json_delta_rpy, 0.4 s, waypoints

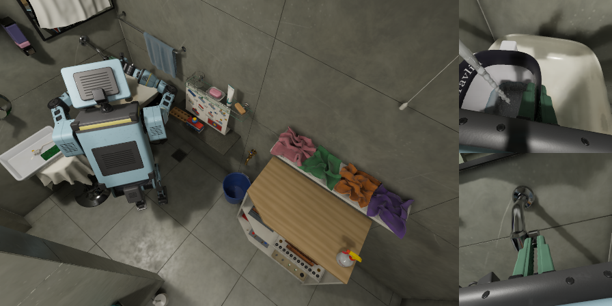R 698 -23 343, 80 59 -7, 59 -80 0, 8. L 663 -13 162, 53 -55 -64, -80 -59 -15, 6. Base. Camera -931 -338 1549, 46 -22 -86, -29 -95 9

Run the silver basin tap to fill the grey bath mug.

{"right": {"position": {"x": 0.3, "y": -1.1, "z": -7.0}, "rotation": {"roll": -0.7, "pitch": 1.3, "yaw": 0.3}, "grip": 0.00}, "left": {"position": {"x": 0.2, "y": -0.1, "z": 0.9}, "rotation": {"roll": 0.1, "pitch": -0.3, "yaw": 0.0}, "grip": 0.00}, "base": {"forward": -0.1, "left": 0.0, "turn_left": 0.0}}
